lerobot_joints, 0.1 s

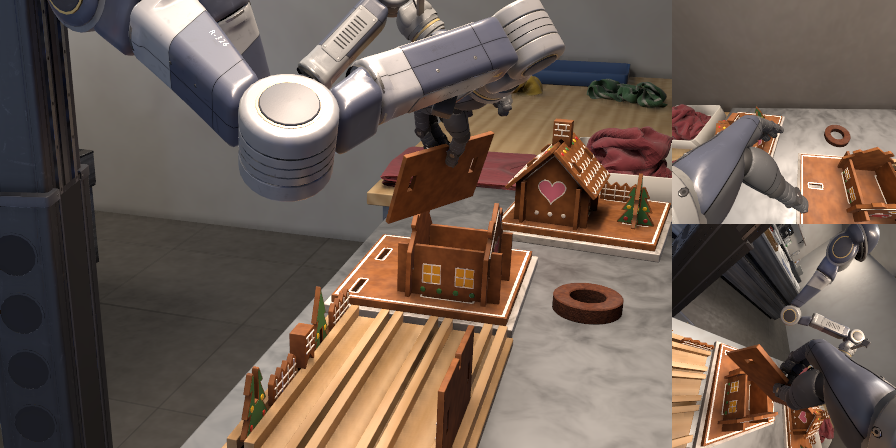R joints 33 66 -69 74 113 -91 -104, 463 -46 260, 11 41 -90, -73 65 21, 2, tips 17 38 124, 21 56 123, 3 54 121, -10 40 66, -21 39 60. L joints 25 29 6 102 34 -98 5, 512 281 256, 9 -49 -86, -99 -17 0, 96, tips 15 12 123, 21 -106 124, 4 -106 125, -13 -107 122, -28 -104 102. Torso joints 708. Base. Camera 414 -1183 559, -8 94 -33, 100 8 0
{"right_j1.pos": 32.7, "right_j2.pos": 65.8, "right_j3.pos": -68.8, "right_j4.pos": 74.2, "right_j5.pos": 113.0, "right_j6.pos": -91.1, "right_j7.pos": -103.7, "right_grip.pos": 2, "right_thumb_x.pos": 16.6, "right_thumb_y.pos": 38.3, "right_thumb_z.pos": 124.1, "right_index_x.pos": 20.8, "right_index_y.pos": 56.2, "right_index_z.pos": 122.8, "right_middle_x.pos": 3.4, "right_middle_y.pos": 54.0, "right_middle_z.pos": 120.8, "right_ring_x.pos": -9.7, "right_ring_y.pos": 39.8, "right_ring_z.pos": 66.3, "right_little_x.pos": -21.3, "right_little_y.pos": 39.1, "right_little_z.pos": 59.8, "left_j1.pos": 24.8, "left_j2.pos": 28.8, "left_j3.pos": 5.6, "left_j4.pos": 102.4, "left_j5.pos": 33.7, "left_j6.pos": -98.3, "left_j7.pos": 4.8, "left_grip.pos": 100, "left_thumb_x.pos": 15.0, "left_thumb_y.pos": 12.0, "left_thumb_z.pos": 123.1, "left_index_x.pos": 21.1, "left_index_y.pos": -105.6, "left_index_z.pos": 124.2, "left_middle_x.pos": 4.0, "left_middle_y.pos": -106.2, "left_middle_z.pos": 125.3, "left_ring_x.pos": -12.6, "left_ring_y.pos": -106.9, "left_ring_z.pos": 121.5, "left_little_x.pos": -28.1, "left_little_y.pos": -104.4, "left_little_z.pos": 102.2, "t1.pos": 708.4, "forward.pos": 0.0, "left.pos": 0.0, "turn_left.pos": 0.0}

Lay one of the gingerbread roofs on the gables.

{"right_j1.pos": 31.8, "right_j2.pos": 63.1, "right_j3.pos": -67.7, "right_j4.pos": 76.0, "right_j5.pos": 111.5, "right_j6.pos": -83.9, "right_j7.pos": -95.9, "right_grip.pos": 0, "right_thumb_x.pos": 17.7, "right_thumb_y.pos": 50.4, "right_thumb_z.pos": 120.0, "right_index_x.pos": 20.8, "right_index_y.pos": 50.1, "right_index_z.pos": 120.6, "right_middle_x.pos": 3.7, "right_middle_y.pos": 49.5, "right_middle_z.pos": 118.6, "right_ring_x.pos": -9.7, "right_ring_y.pos": 39.7, "right_ring_z.pos": 66.4, "right_little_x.pos": -21.0, "right_little_y.pos": 39.1, "right_little_z.pos": 60.4, "left_j1.pos": 24.8, "left_j2.pos": 28.8, "left_j3.pos": 5.6, "left_j4.pos": 102.4, "left_j5.pos": 33.7, "left_j6.pos": -98.3, "left_j7.pos": 4.8, "left_grip.pos": 100, "left_thumb_x.pos": 15.0, "left_thumb_y.pos": 11.9, "left_thumb_z.pos": 123.1, "left_index_x.pos": 21.1, "left_index_y.pos": -105.6, "left_index_z.pos": 124.2, "left_middle_x.pos": 4.0, "left_middle_y.pos": -106.2, "left_middle_z.pos": 125.3, "left_ring_x.pos": -12.6, "left_ring_y.pos": -106.9, "left_ring_z.pos": 121.5, "left_little_x.pos": -28.1, "left_little_y.pos": -104.4, "left_little_z.pos": 102.2, "t1.pos": 708.4, "forward.pos": -0.1, "left.pos": 0.1, "turn_left.pos": 0.0}
